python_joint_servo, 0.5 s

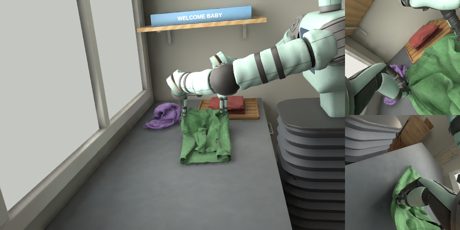R joints 35 44 -31 117 106 -105 -2, 383 -144 874, 0 -15 -99, -3 99 -15, 0, tips 13 41 104, 17 53 105, 3 50 105. L joints 79 17 -73 59 113 -47 -24, 547 -117 876, 3 -14 -99, -18 97 -14, 0, tips 12 -27 104, 17 -39 104, 6 -40 105. Torso joints 251. Base. Camera 324 1092 1290, 21 -92 -32, -98 -19 -9
right.servo_j([0.611, 0.770, -0.533, 2.046, 1.852, -1.831, -0.040])
right.gripper.move(0.000)
right.move_thumb(0.013, 0.041, 0.104)
right.move_index(0.017, 0.053, 0.105)
right.move_middle(0.003, 0.050, 0.105)
left.servo_j([1.382, 0.303, -1.268, 1.022, 1.977, -0.826, -0.425])
left.gripper.move(0.000)
left.move_thumb(0.012, -0.027, 0.104)
left.move_index(0.017, -0.039, 0.104)
left.move_middle(0.006, -0.040, 0.105)
torso.move(0.251)
base.move(0.000, 0.000, 0.000)

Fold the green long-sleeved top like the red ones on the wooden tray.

right.servo_j([0.782, 0.732, -0.653, 2.074, 1.876, -1.912, 0.191])
right.move_thumb(0.015, 0.059, 0.095)
right.move_index(0.017, 0.040, 0.101)
right.move_middle(0.004, 0.042, 0.102)
left.servo_j([1.322, 0.486, -1.211, 1.251, 1.978, -0.791, -0.434])
left.move_thumb(0.015, -0.049, 0.096)
left.move_index(0.016, -0.027, 0.098)
left.move_middle(0.004, -0.034, 0.101)
